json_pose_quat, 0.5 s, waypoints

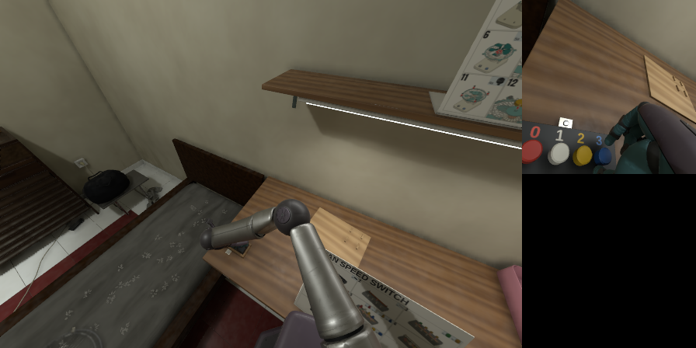R 284 491 63, 0 -1 -100, 92 -40 0, 16, tips 15 25 124, 15 69 126, 7 44 68, -10 40 61, -22 40 54. Base. Camera 12 201 896, 62 38 -69, 52 -85 0
{"arm": {"position": [0.284, 0.491, 0.063], "rotation": [0.002, 0.836, 0.548, -0.001], "gripper": 0.016, "thumb": [0.015, 0.025, 0.124], "index": [0.015, 0.069, 0.126], "middle": [0.007, 0.044, 0.068], "ring": [-0.010, 0.040, 0.061], "little": [-0.022, 0.040, 0.054]}, "base": [0.000, 0.000, 0.000]}

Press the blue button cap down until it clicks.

{"arm": {"position": [0.271, 0.494, 0.080], "thumb": [0.015, 0.024, 0.124], "middle": [0.007, 0.043, 0.074], "ring": [-0.010, 0.040, 0.066], "little": [-0.021, 0.039, 0.060]}}
